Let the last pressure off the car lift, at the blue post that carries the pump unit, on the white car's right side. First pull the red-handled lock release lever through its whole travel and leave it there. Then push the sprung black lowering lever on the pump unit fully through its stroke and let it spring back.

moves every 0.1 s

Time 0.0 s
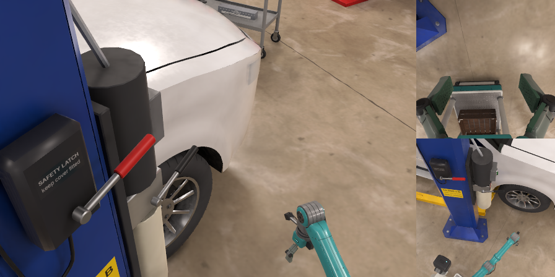C541 R587830466500600500585500553096

R500499499
R499494497503499501500
R496487495508497503500
R493481491511494504500
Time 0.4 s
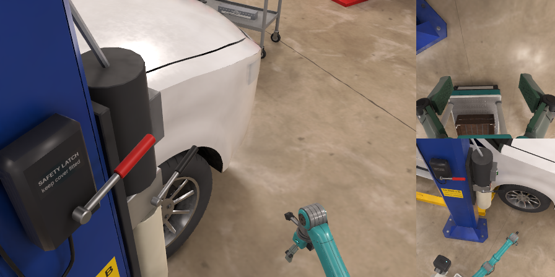C541 R585827464497600508583498556096

R491477489513493504500
R489473487515492504500
R488470486515491504500
R487468486515491504500
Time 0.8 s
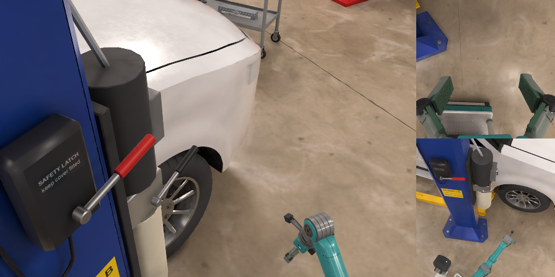C541 R580815459488595529576490564096

R487466485514491504500
R486465484514490503500
R485464484515490503500
R484463483515490503500
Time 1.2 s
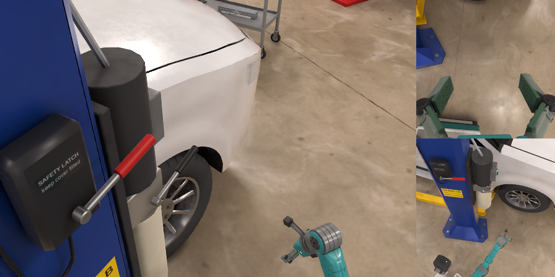C541 R574799452478586547566478572096

R485461483514490502500
R484460483514489502500
R483460482515489502500
R483459482515490501500
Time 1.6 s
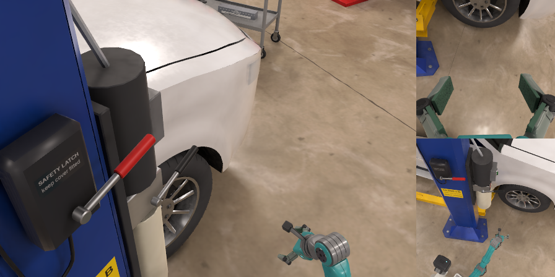C541 R566782444467573560555463575096

R482458481515490501500
R481457481515490501500
R481456481515490501500
R481455480515490501500
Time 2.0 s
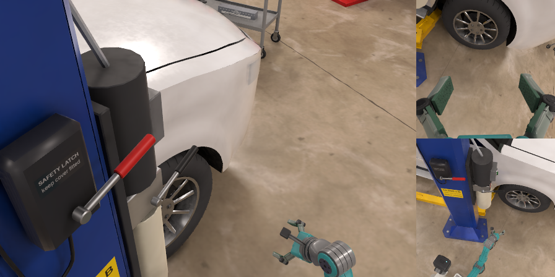C541 R558763436457558569544447572096

R481455479515490500500
R480454479515490500500
R479453480515490500500
R480454480514491500500
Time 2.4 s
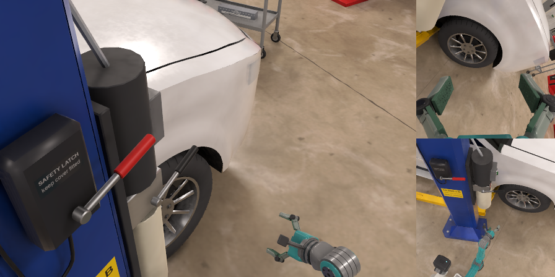C541 R549743427446542573534431564096

R479453479514492500500
R479453479514492500500
R479454480514492500500
R479454480514492500500
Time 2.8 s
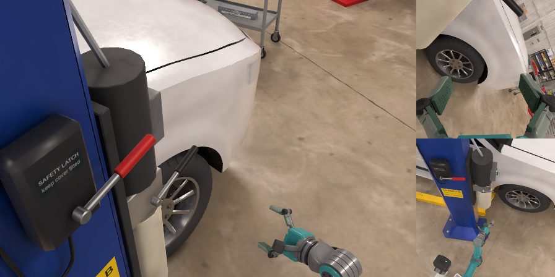C541 R539723418438527573526419552096

R479454480513492500500
R479454480513493499500
R479454479513494499500
R479454479512494499500
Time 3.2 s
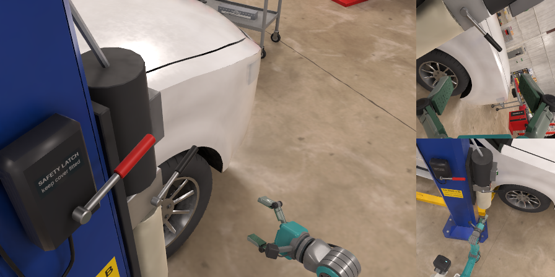C541 R529704410431514571520410538096

R479454480512494499500
R479454480512494499500
R479454480511495498495
R478454480511495498500
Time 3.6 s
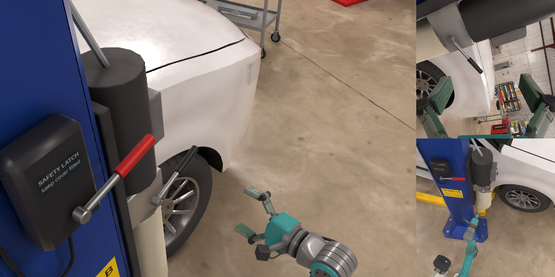C541 R519684401425504566515404523096

R478454480511495498491
R479455481510495497500
R479454481510496497497
R478454481510496496500
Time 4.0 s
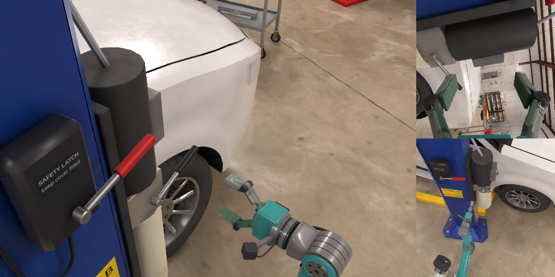C541 R509664393421499561509401509084

R478455481509496496496
R478455481509496496500
R478455481509496495500
R479456481508496494500
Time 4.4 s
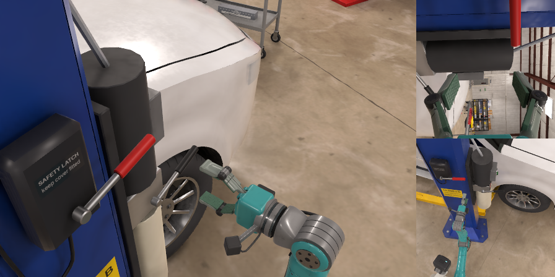C541 R498645385417497556500400496080

R480459482507496494496
R483464485506497495500
R486470488505497495500
R492481492503498497500
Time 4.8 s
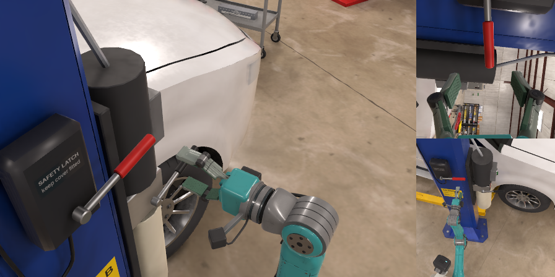C541 R491630379415500552492401487076

R498492496
hold
R502499499500500500500
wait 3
R503498500
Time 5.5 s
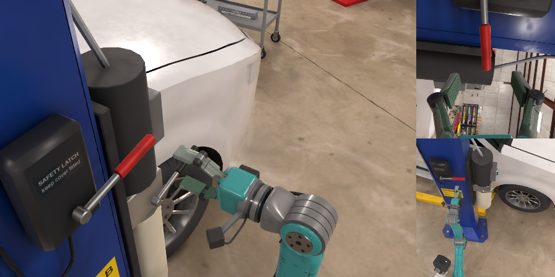C541 R490630379415500552492401487076

R504497500
R504497499
hold
hold
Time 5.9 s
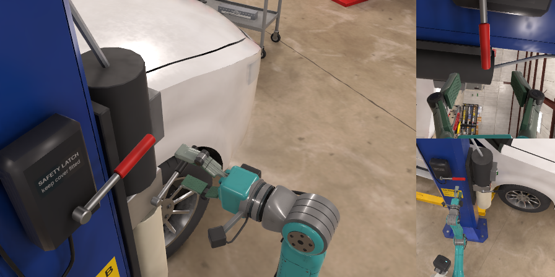C541 R491629379415500552492401487076

R488499504500500500493
R473500509500500500479
R464501512
R463501514501501501470
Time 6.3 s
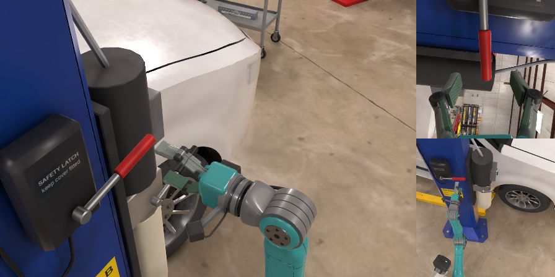C541 R480630382415501552491401487067

R468500515
R475499514500500501492
R482498511
R488498508500500500473
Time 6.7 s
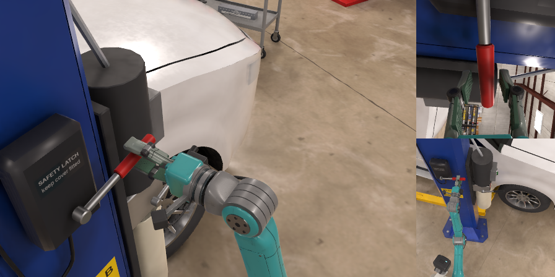C541 R467630388415500553492401487042

R495498504
R500498501
R501499500
hold
R501499500500500500494
hold
R501500500500500501500
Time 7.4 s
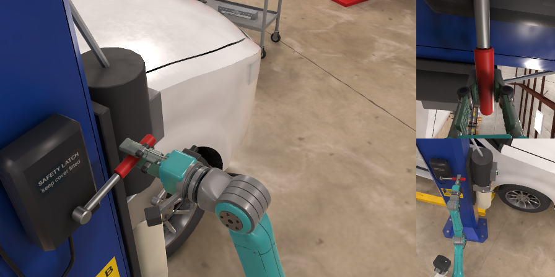C541 R465630389415501553491401487020

R501505501496500503500
R502512501492500506500
R501517501488500508500
R501520500486500508500
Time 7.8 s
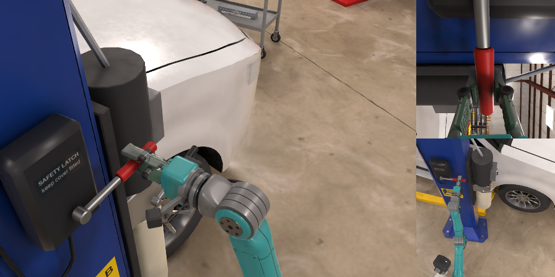C541 R466635390415500553500400499020

R500521498485500509500
R499522497485500509500
R498521496485500509500
R497521494485500509500
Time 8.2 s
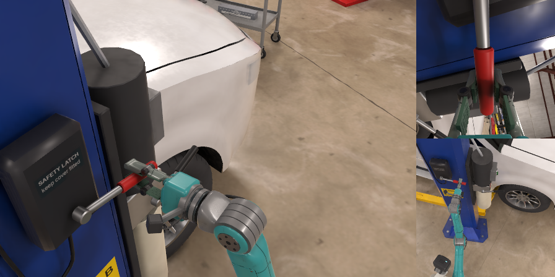C541 R465645389415500553514403522020

R496521493485500509500
R496520492485500509500
R495519490485500509500
R494518489485500509500
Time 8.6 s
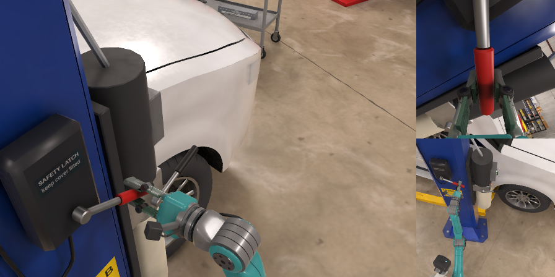C541 R463654385415500553527414543020

R494516489486500508500
R495513490488499507500
R495510491490499506500
R496508492492500505500
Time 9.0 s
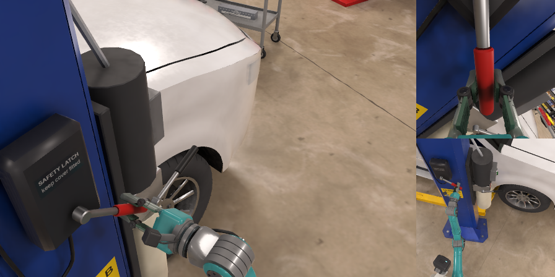C541 R460661381415500553536427558020

R497506493494500504500
R498504494495500503500
hold
R499503496
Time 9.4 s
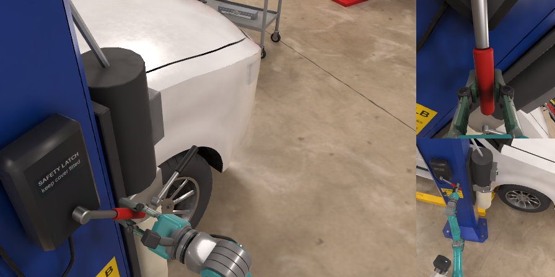C541 R460662380415500553539432562021

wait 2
R500501497498500501537
R500500498
R501500498
R503499498
R510498496
